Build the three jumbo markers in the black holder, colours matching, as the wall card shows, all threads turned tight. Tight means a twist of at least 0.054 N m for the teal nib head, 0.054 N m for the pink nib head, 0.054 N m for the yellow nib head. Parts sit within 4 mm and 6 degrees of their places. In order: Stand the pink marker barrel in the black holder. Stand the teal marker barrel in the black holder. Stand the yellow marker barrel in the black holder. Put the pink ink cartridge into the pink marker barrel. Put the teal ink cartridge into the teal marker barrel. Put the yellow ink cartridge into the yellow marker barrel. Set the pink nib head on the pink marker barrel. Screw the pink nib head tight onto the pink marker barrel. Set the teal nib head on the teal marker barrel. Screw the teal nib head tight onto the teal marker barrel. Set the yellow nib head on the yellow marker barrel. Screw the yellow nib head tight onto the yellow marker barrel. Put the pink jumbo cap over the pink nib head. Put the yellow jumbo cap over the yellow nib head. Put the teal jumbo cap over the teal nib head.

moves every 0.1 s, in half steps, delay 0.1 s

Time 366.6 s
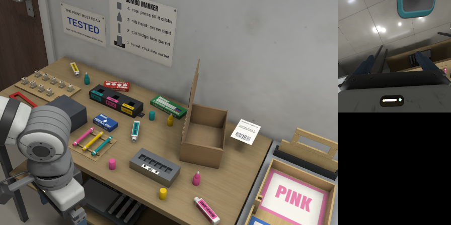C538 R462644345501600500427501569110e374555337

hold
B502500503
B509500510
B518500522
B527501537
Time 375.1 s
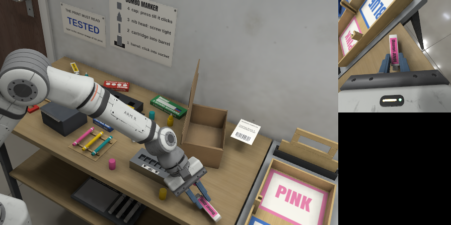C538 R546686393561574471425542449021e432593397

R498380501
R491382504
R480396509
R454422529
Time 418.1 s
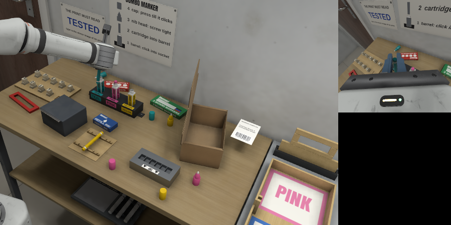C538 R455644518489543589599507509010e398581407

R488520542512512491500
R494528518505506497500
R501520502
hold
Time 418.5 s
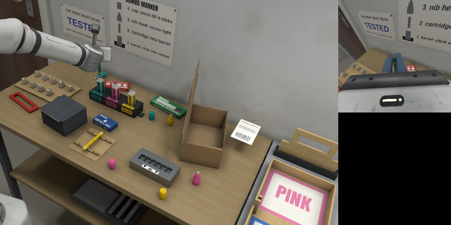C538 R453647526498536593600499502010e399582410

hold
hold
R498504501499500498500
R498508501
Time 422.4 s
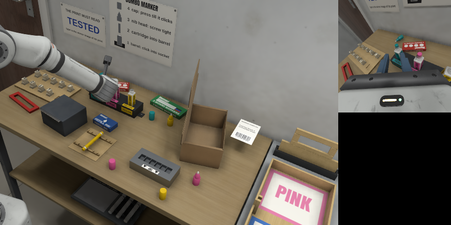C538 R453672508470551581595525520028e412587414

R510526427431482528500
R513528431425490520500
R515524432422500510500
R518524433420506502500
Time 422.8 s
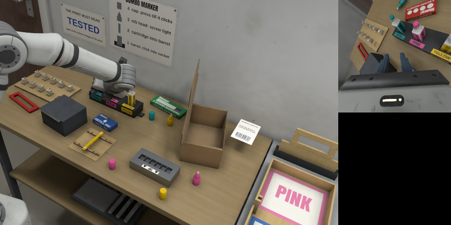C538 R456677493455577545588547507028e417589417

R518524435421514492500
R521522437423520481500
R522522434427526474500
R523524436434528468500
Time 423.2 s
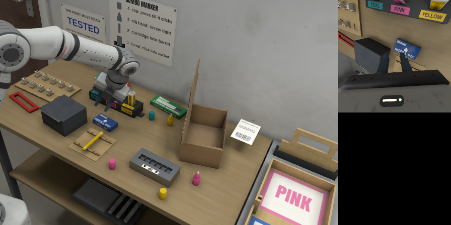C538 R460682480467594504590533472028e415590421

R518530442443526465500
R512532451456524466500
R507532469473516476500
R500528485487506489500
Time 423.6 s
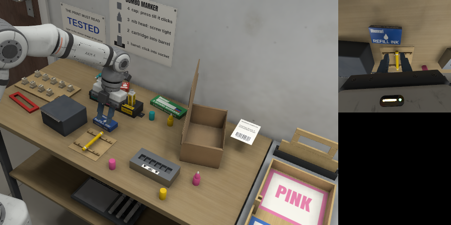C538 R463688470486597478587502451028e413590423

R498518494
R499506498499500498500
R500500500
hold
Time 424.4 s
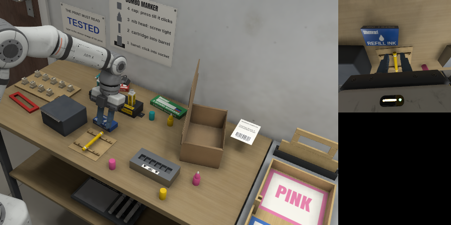C538 R463691469487596477587499450028e413591424

R496532493
R496536493
R496532493
R497522495
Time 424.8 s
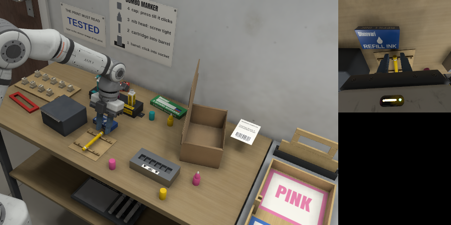C538 R462698467487596476587499450028e414592425

hold
hold
R500500500
R500500500500500500471
hold
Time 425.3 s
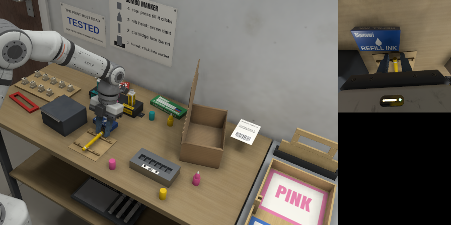C538 R462699467487596476587499450028e415592425

hold
hold
hold
hold
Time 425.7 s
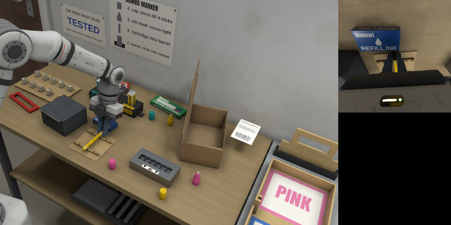C538 R462699467487596476587499450010e415592425

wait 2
R500486500
R500470500501500502500
R504446507508496508500
R509430518517492518500
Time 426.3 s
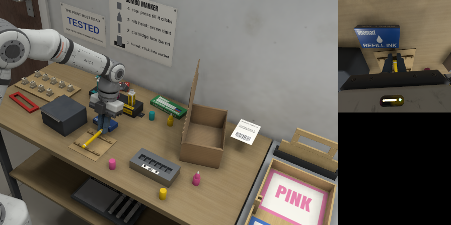C538 R462691468484597480588504452010e413591423

R516422537534486528500
R522424552550480534500
R525430557562476533500
R525434557570476529500
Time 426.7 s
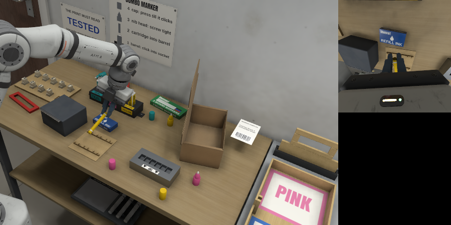C538 R466678477466594505589534469010e417591419

R525438557575478520500
R527440557579482510500
R529438555581486500500
R531438554580488492500
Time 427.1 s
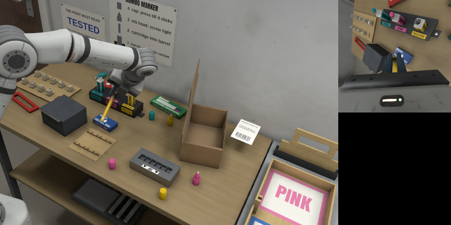C538 R472665488455576547588548505010e422591415

R533436554580492483500
R535436555579498477500
R537434554573504473500
R536436553565506471500
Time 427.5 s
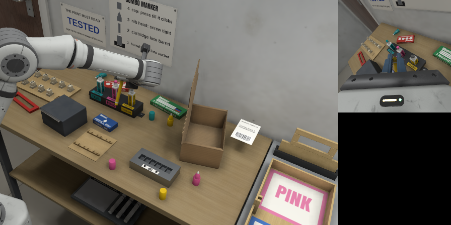C538 R479652499463548580593524528010e423591412

R532452545549508475500
R528474536536508480500
R516498523522504488500
R506514509509502494500
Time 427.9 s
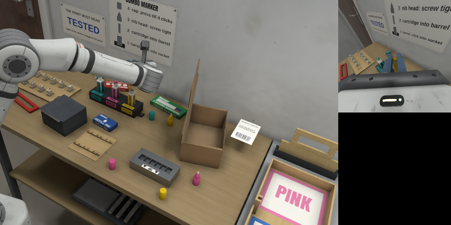C538 R484646507473529592596502528010e425592413

R501516502
hold
R500502500500500500500
hold
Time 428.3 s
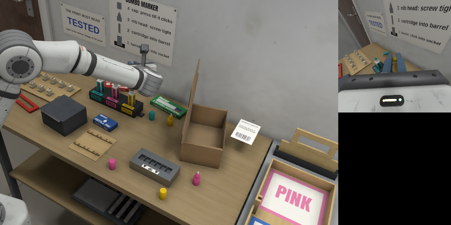C538 R485648507473528592596501528010e425593413

hold
R500502500
R500506500
R500512500
R500518500
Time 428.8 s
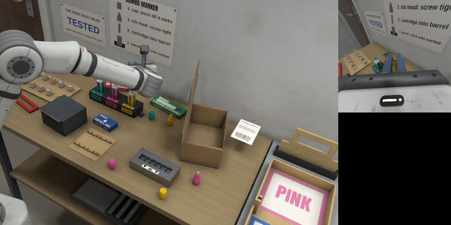C538 R485650507473528592596501528010e426593413

R500524500
R500532500
R500556500
R501570502
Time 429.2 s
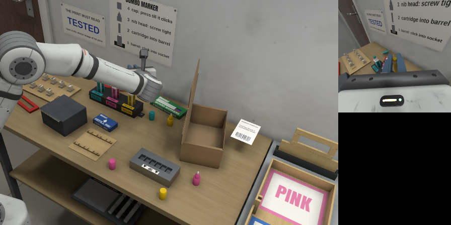C538 R485654507473527593596500528010e428594414

R501576502
R501574502
R501574502
R498570501
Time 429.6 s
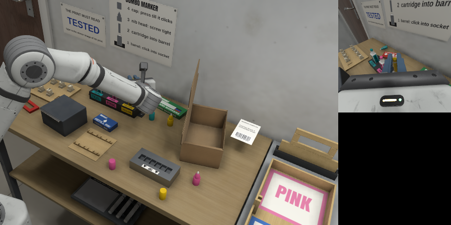C538 R485665507473527593596500528010e432598417

R499564502494500500500
R499554502491500498500
R501544502491500498500
R501534502491500498500
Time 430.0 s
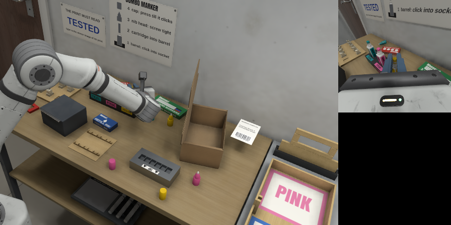C538 R484673507473528592596499528011e435600418

hold
R501528502
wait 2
R500518500496500501500
R500508500499500502518
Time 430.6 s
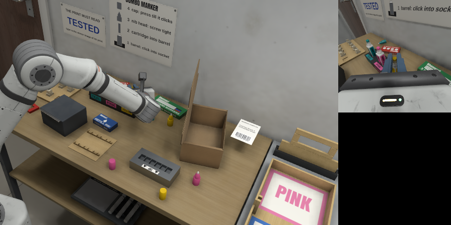C538 R484673507473528592596500528010e435600418

R500506500
R500506500498500501500
hold
hold
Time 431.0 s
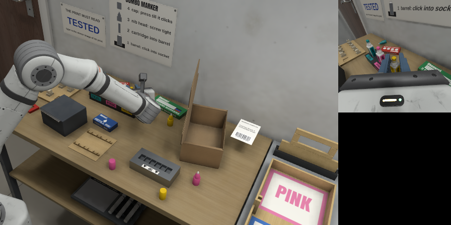C538 R484674507473528592596500528029e435601418

hold
hold
hold
R503492489
R506484476
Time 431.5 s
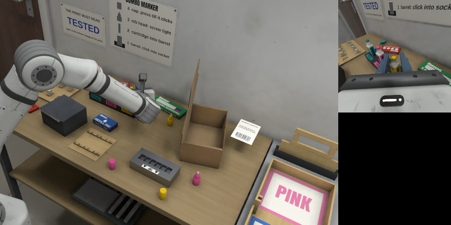C538 R484674507473528592596500528029e435600418

R506470451496498499500
R507458430491498498513
R507444409487496497500
R510438394482496494500
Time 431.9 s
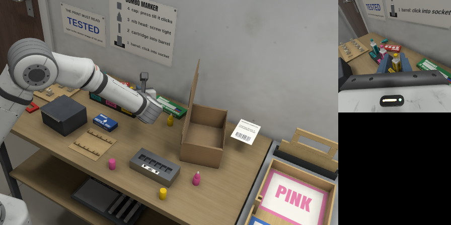C538 R486667496473532591596501529035e430595410

R518438388476496494500
R527440388471498493500
R540444390467500494500
R546446391465500493500
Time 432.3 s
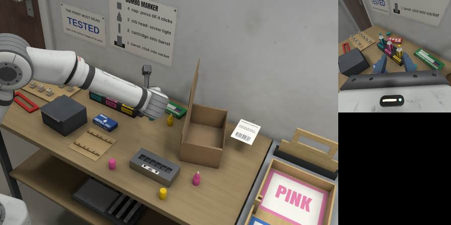C538 R491653470473551582595502530042e423589400

R555448393463504491500
R562452395461506492500
R571456399461510492500
R582460400458512490500
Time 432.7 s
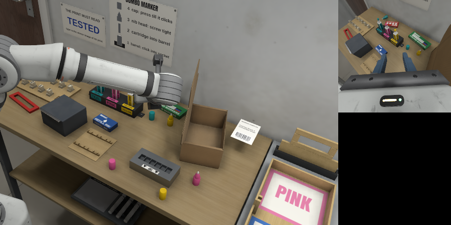C538 R503643448480572566597504525042e424588395

R589464405458514490500
R594466409460516490500
R602474416465518491500
R604480423466516490500
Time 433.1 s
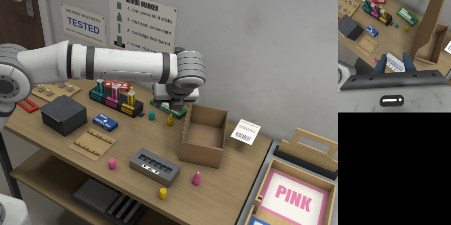C538 R521635429492588546599503513042e435594394

R602492438471514493500
R592504456478512493500
R573518473484510496500
R552530484491506496500
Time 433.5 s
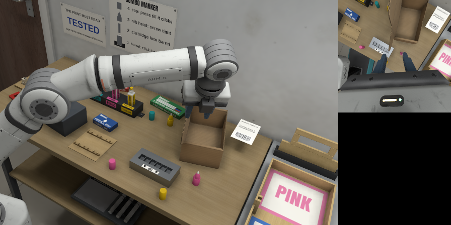C538 R538635419498595532600500504042e452610394

R530550494495504497500
R510568499
R500596500
R500618500
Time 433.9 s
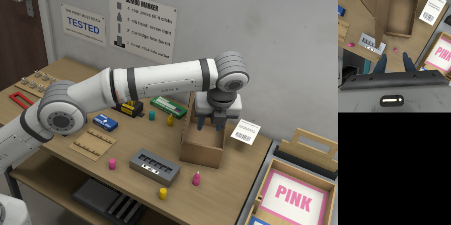C538 R543649418500596529600499502042e452609394

R500630500
R500626500
R500610500
R500592500
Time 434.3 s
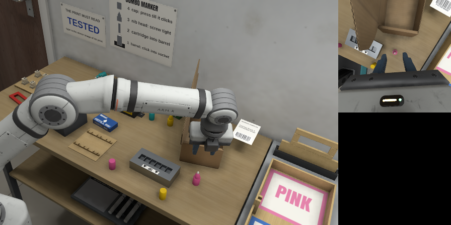C538 R543674418500596529600499502042e451608394

R500566500
R500542500
R500518500
hold
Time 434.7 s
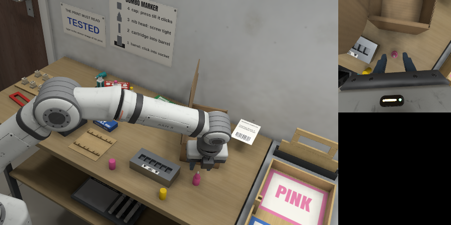C538 R543684418500596529600499502042e452610394

hold
hold
hold
R498512501
R498526501
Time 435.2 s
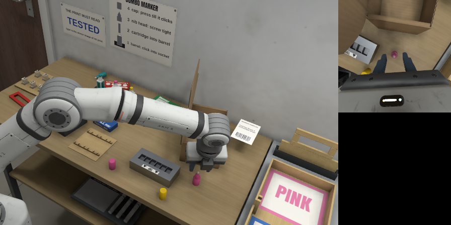C538 R543685418501596529600499502042e452610394

R498540499
R498548499
R498546499
R500540500
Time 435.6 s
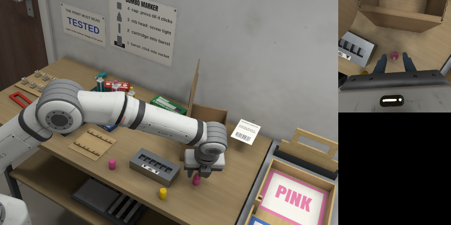C538 R543694418500596529600499502042e454611394

R500528500
R500520500
R500510500
hold
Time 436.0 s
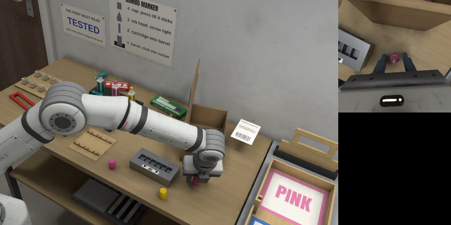C538 R543699418500596529600499502042e455612394

hold
R500500500500500500460
R500500500500500500460
R500500500500500500460
hold
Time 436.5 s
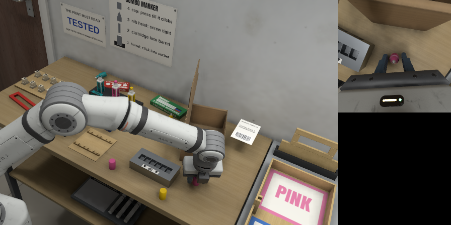C538 R543699418500596529600499502023e455613394

hold
hold
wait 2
R500486500
R500470500
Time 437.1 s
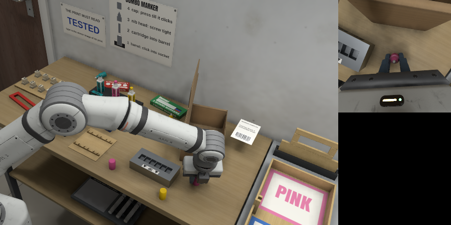C538 R543697418500596529600499502022e455612394

R500444500
R500420500
R500394500
R500380500
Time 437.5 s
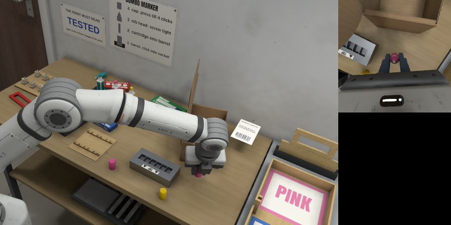C538 R543683418501596529600499502022e452609394

R500372500
R500370500
R498372501
R494378502501498502500
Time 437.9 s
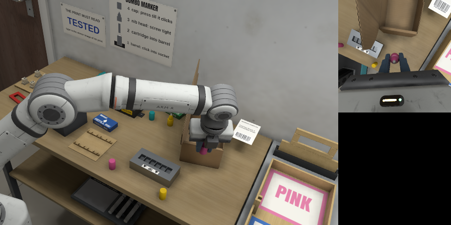C538 R543653418501596529600499502022e450607394

R476394510501494502500
R454416522500490500500
R425442544500488500500
R406466561500484500500
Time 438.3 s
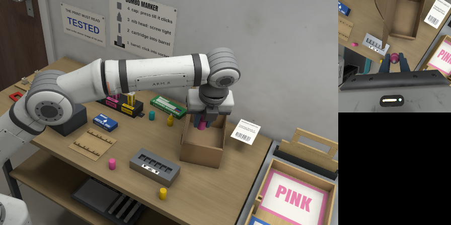C538 R532638424498596529600499509022e444602396

R397486574500480500500
R399498580500480500500
R403504587501478502500
R408510590501476502500
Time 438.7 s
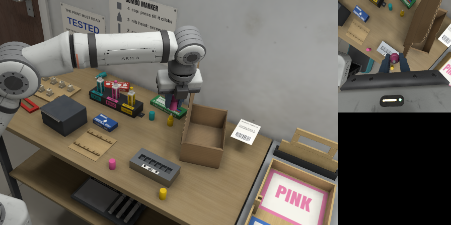C538 R514637439495596528598499522022e427591400

R411512593500476500500
R413514595500476500500
R418516598501474502500
R423520601501474502500
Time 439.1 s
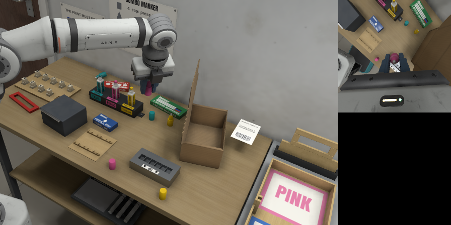C538 R494641461489596526591500541022e417587405

R425522602502474499500
R428524603502474499500
R435528606502476501500
R439532609501476502500
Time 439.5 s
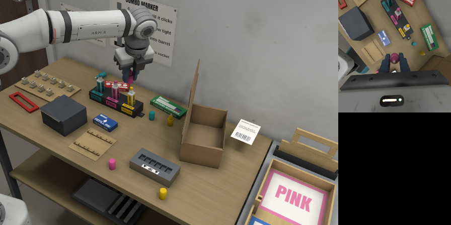C538 R481645480485596525584499555022e414587413

R444534610500478500500
R450538610500480500500
R460548608502482499500
R468558599502484499500
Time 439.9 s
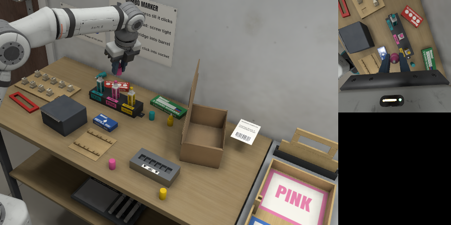C538 R471653503481596522575500567022e416592425

R480566575502486499500
R490568550501490502500
R498554523
R500538508500498500500
